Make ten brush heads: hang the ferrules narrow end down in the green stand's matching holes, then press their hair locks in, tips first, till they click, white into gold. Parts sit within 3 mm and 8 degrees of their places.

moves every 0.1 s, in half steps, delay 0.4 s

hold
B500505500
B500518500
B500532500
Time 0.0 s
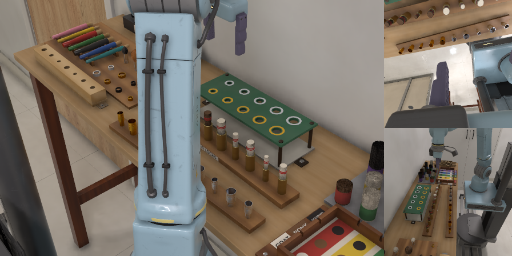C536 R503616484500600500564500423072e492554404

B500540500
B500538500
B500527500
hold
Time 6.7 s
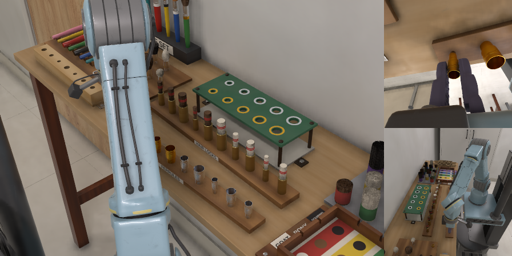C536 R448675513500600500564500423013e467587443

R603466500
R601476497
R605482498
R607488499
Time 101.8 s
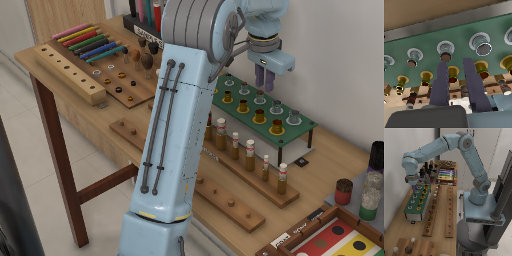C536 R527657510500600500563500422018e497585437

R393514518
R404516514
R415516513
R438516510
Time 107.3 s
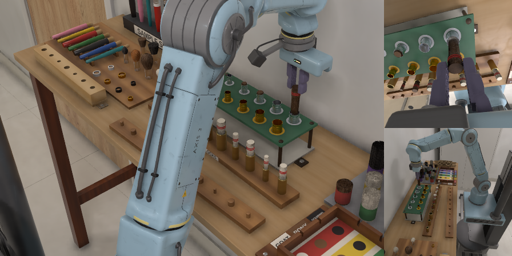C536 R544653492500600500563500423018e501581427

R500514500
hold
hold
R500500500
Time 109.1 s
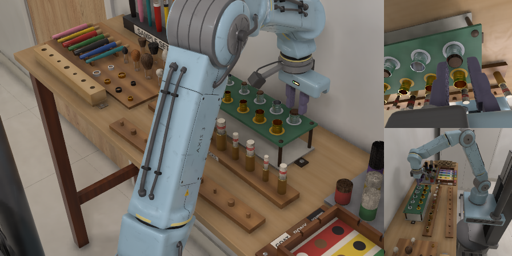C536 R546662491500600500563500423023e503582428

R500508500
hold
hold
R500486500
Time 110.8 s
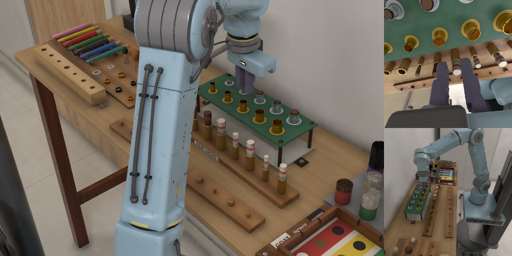C536 R514654500500600500563500422015e489578427

R456532514
R476526507
R491514504
R496504501
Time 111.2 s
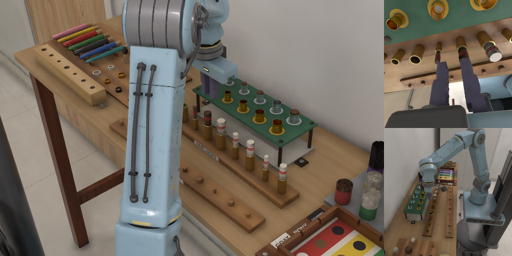C536 R496661505500600500563500422015e485580431

hold
hold
R502512500
R502524500
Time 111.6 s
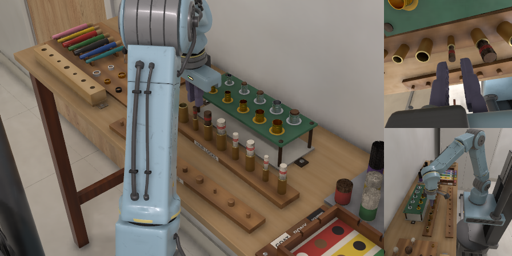C536 R491666506500600500563500422015e484581433

R502524499
R503514497
R502508499
hold
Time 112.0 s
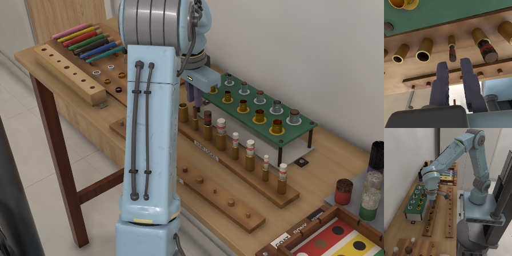C536 R492668506500600500563500422015e484581434

R500502500
R500500500500498500492
R500500500
R500500500500500500500
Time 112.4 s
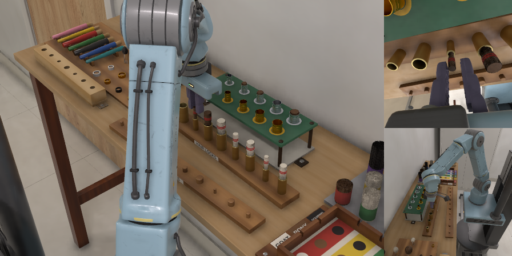C536 R492670506500600500563500422015e485582434

hold
hold
R500500500500500500497
hold
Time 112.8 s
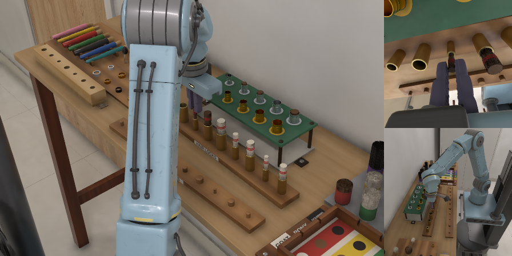C536 R492670506500600500564500423009e485582434

hold
R500476500
R500450500
R500424500
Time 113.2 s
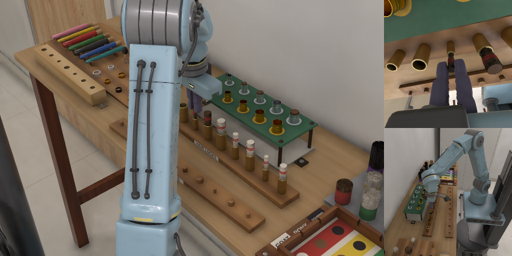C536 R492670506500600500564500423008e485581434

R506412508
R528428531
R550452559
R564474577
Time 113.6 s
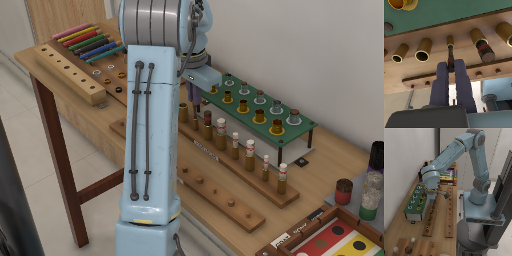C536 R492661506500600500564500423008e484580431

R564482577
R561494572
R553502564
R536512546
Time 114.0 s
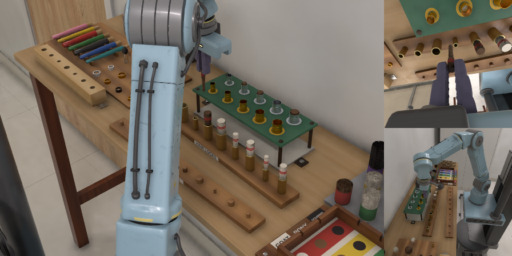C536 R500648517500600500564500423008e487584438

R523518526
R510512511
hold
hold
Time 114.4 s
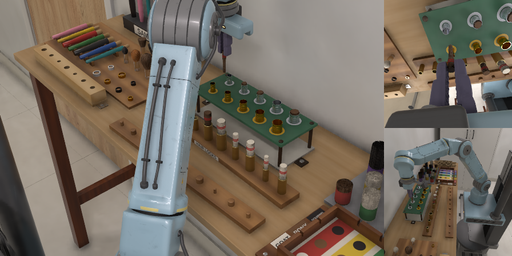C536 R511648530500600499564500423008e493594451

R498500500
hold
hold
R500508500
R500516500
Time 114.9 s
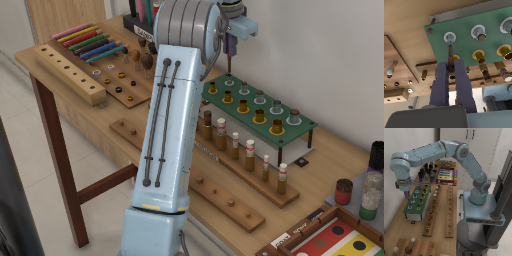C536 R512650532500600500564500423008e494595453

R500530500
R500540500
R500544500
R500540500
R500534500
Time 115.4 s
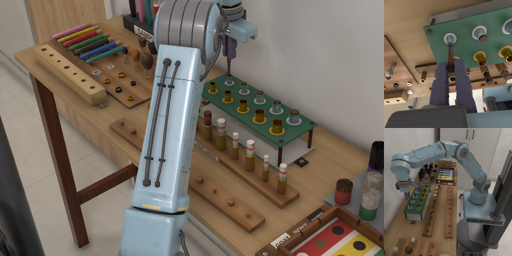C536 R512653532500600500564500423008e494595453

R500524500
R500514500
hold
R500502500
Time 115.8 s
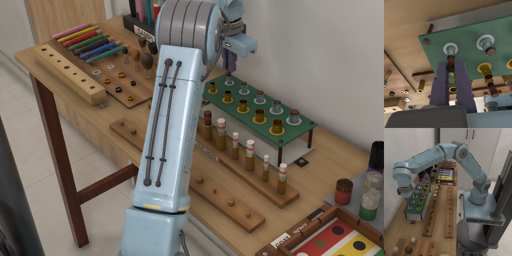C536 R512662532500600500564500423008e495596454

hold
hold
R500500500500500500505
hold
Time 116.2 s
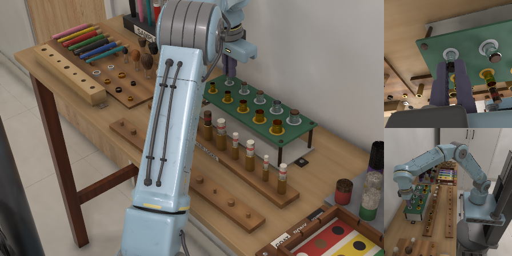C536 R512664532500600500564500423008e495597454

hold
hold
R500496500
R498486501
R500484498
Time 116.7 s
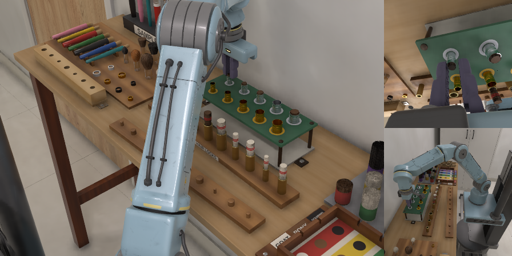C536 R512664532500600500564500423013e495597454

R509492490
R511502488
R506508493
R500512498
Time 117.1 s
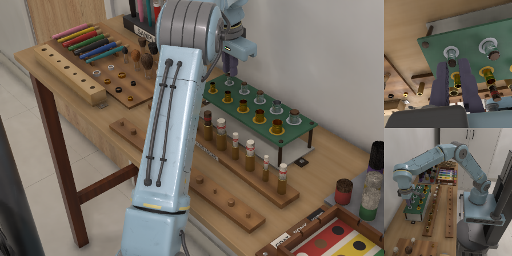C536 R512662532500600500564500423013e495596454

R500512500
R500508500
hold
hold
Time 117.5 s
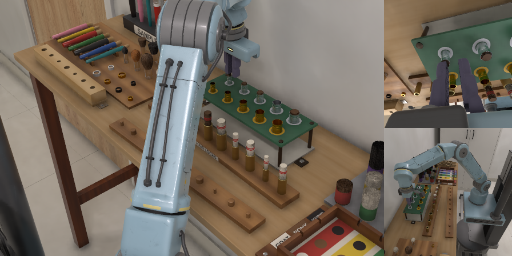C536 R514663530500600500564500423013e495596453

R500488498
R497468493
R486452472
R473454448500500500510
R465474432
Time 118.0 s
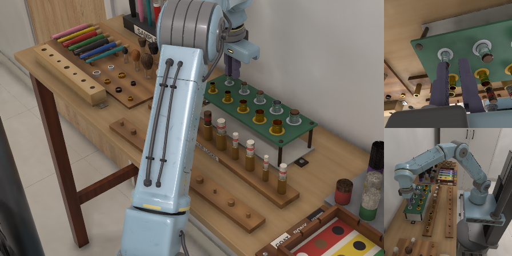C536 R514663530500600500564500423013e495595452

R462498425
R460516425500500500500
R462524427
R464528434
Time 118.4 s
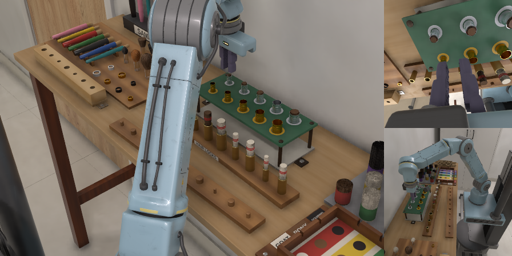C536 R509654520500600500564500423023e492587442

R470528444
R479526460
R487520476
R496512489
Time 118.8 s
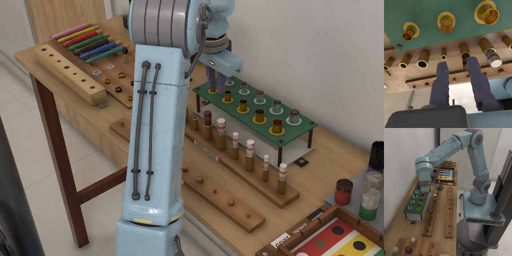C536 R501659504500600500563500423023e487579429

hold
R500500500
hold
hold
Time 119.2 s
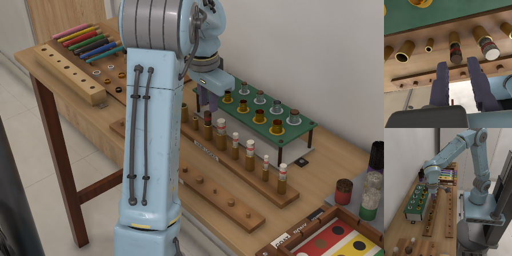C536 R498663498500600500563500423023e485578426

hold
R500512500
R500524500
R500522500
R500512498
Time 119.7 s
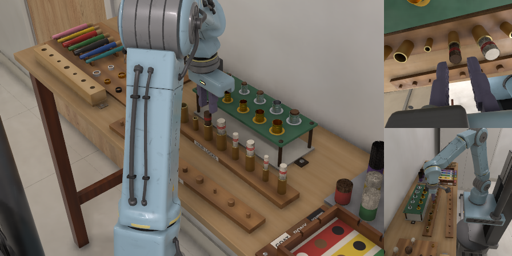C536 R498663498500600500563500423023e485578426

R503506497
R502504499
hold
R500500500500500500490
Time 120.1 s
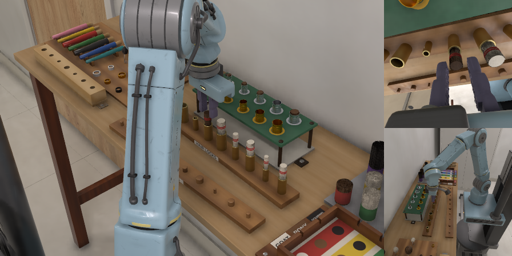C536 R498667498500600500563500423023e486578427

R500500500
hold
hold
hold
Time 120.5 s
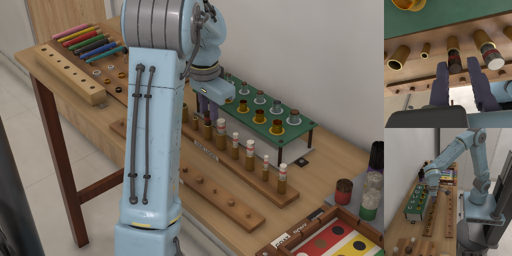C536 R498668498500600500563500423020e486578427

R500500500500500500495
hold
hold
R500480500
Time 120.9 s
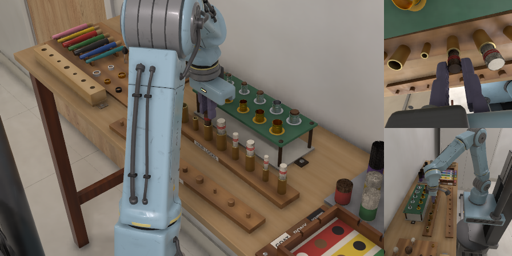C536 R498668498500600500563500423016e486578427

R500454500
R500430500
R506420501
R532430503
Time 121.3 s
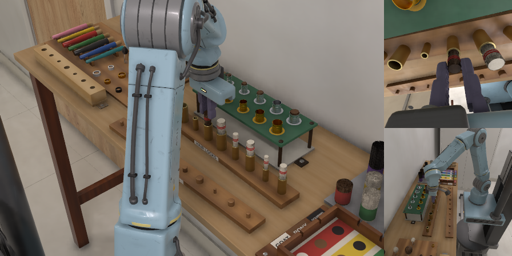C536 R498667498500600500563500423016e486578427

R562452506
R582470509
R590480509
R593486508
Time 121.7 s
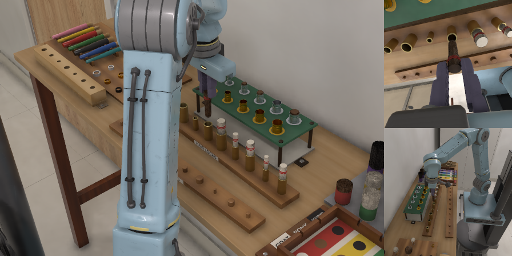C536 R503650498500600500564500423016e485576422

R592490510
R584496510
R572504507
R550512504
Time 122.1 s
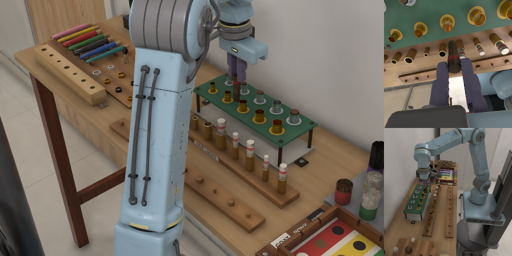C536 R520646500500600500564500423016e492578426

R528516503
R512512501
hold
R500500500
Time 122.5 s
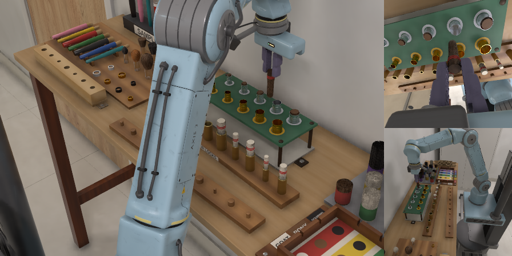C536 R535646502500600500564500423016e499582431

hold
hold
R498506500
R499516498
R500534500
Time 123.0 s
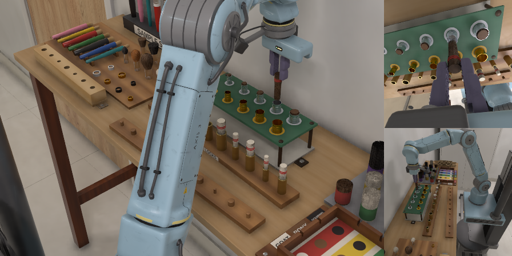C536 R537648502500600500564500423016e500583431

R500550500
R500556500
R500550500
R500538500
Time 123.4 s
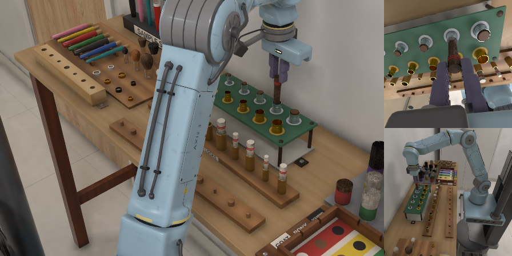C536 R536651502500600500564500423016e500583432

R500526500
R500514500
R500508500
hold
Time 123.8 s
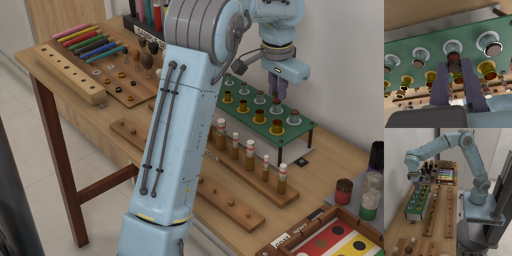C536 R536663502500600500564500423016e501584434

hold
hold
R500500500500500500510
R500500500500500500505
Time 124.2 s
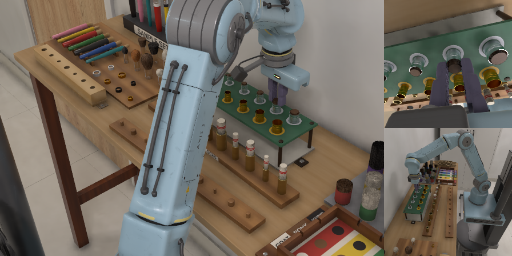C536 R536664502500600500563500423016e501585435

hold
hold
hold
hold
R500494502
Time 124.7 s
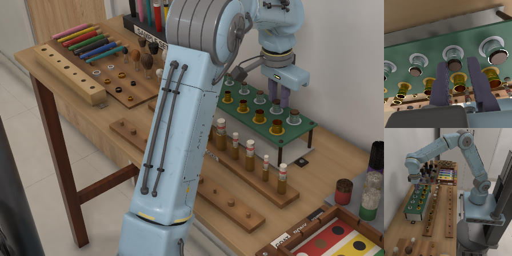C536 R537664502500600500563500423022e501585435

R498486501
R503486497
R511492486
R514500483
R507508489
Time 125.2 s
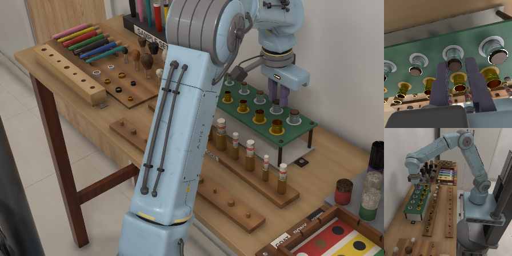C536 R536663502500600500563500423021e501585434

R502512499
R500512500
R500508500
hold
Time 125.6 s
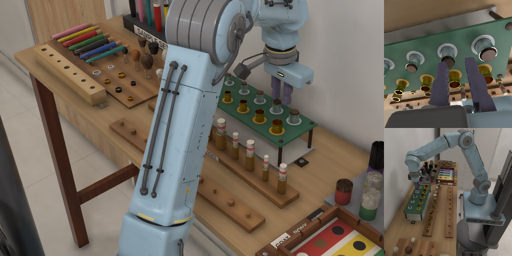C536 R538662500500600500564500423021e502584433

hold
R498488500
R494468499
R471452491
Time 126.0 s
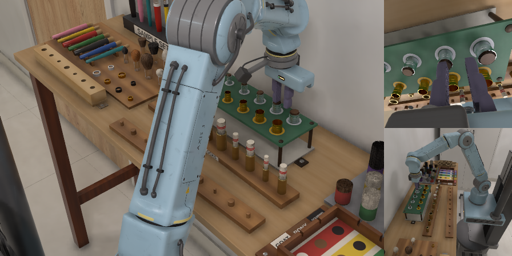C536 R538663500500600500564500423021e502584433

R446452485500500500505
R427472479
R421498477
R419514477
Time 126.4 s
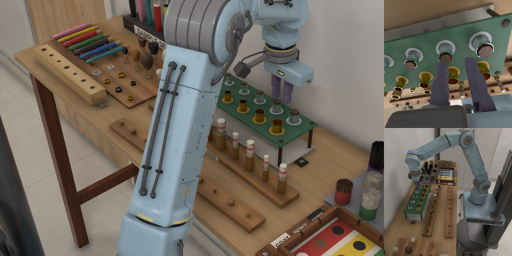C536 R536658499500600500563500423021e499582430

R421522477
R427528479
R438528483
R460524488
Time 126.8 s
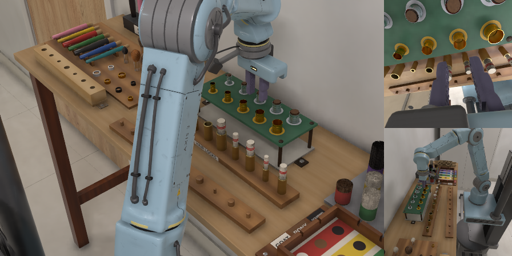C536 R517656493500600500563500423026e491577423

R475518492
R489512495
hold
hold
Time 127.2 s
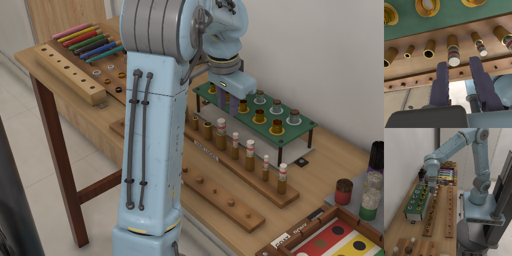C536 R506661490500600500563500423026e487575419

hold
R500512502
R500524500
R500524498
R503514497
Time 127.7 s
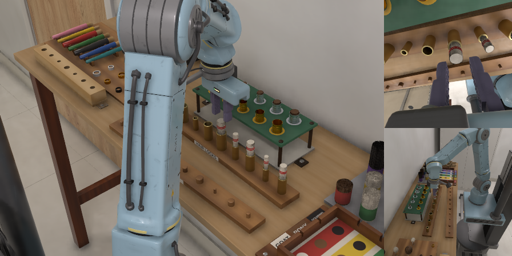C536 R505663489500600500563500423026e486575419

R502506499
hold
hold
R500500500500500500490
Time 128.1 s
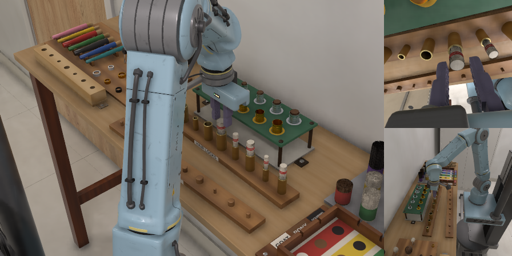C536 R505667489500600500563500423026e487576421

hold
hold
hold
R500500500500500500495
hold
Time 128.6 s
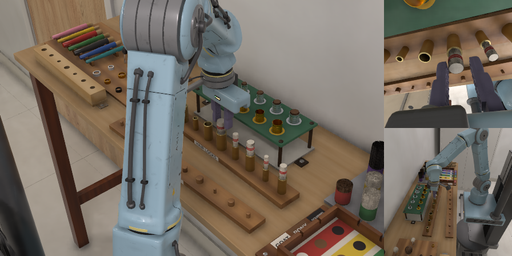C536 R505667489500600500563500423023e487576421

hold
R500480500
R500456500
R500430500
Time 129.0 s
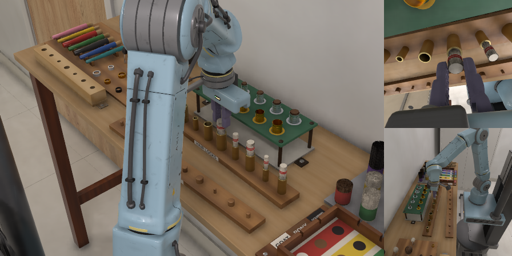C536 R505667489500600500563500423018e487576421

R504418499
R532428493
R564454489
R583474487
